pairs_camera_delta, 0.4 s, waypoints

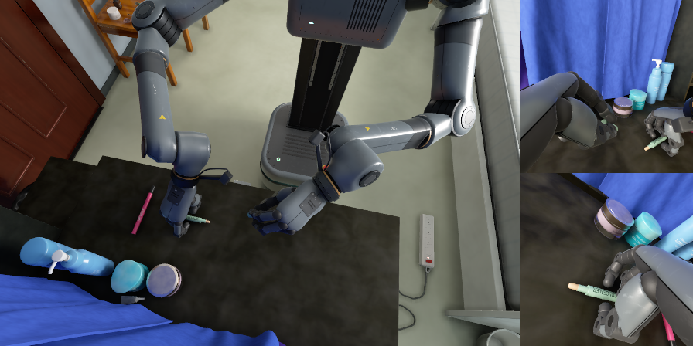R -185 119 734, 1 42 91, -53 77 -36, 12, tips 17 27 107, 26 66 109, 6 44 75, -13 40 67. L -3 81 591, -71 20 68, 41 -67 62, 0, tips 17 -40 123, 24 -55 124, 6 -59 125, -14 -43 56. Camera 1462, 0 -43 -90

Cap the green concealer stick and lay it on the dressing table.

R: position x=+0 y=+0 z=+1 grip=-8 thumb thumb_x=+0 thumb_y=+5 thumb_z=+0 index index_x=-1 index_y=-7 index_z=+0 middle middle_x=+0 middle_y=+0 middle_z=+0 ring ring_x=+0 ring_y=+0 ring_z=+0 | L: position x=+0 y=+0 z=+0 grip=-1 thumb thumb_x=+0 thumb_y=-10 thumb_z=-4 index index_x=+0 index_y=+3 index_z=-1 middle middle_x=+0 middle_y=+10 middle_z=-4 ring ring_x=+0 ring_y=+0 ring_z=+0
